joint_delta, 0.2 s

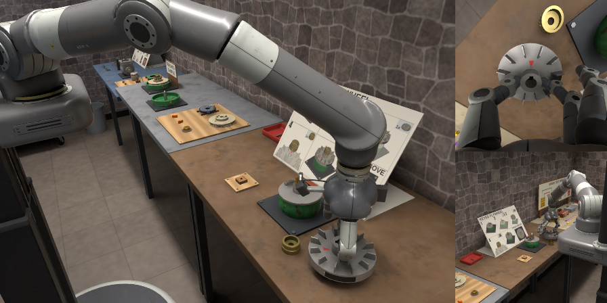R joints 55 74 21 54 -40 65 -105, 574 -506 70, 3 3 -100, 62 78 4, 34, tips 0 -31 175, 30 94 176, 0 27 177, -30 94 176. Torso joints 902. Base. Camera 135 -928 606, 35 81 -47, 90 -43 -6

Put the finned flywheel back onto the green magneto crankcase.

R512444519531483538494485t500527489i500501500m500462483r500500500 B500500500
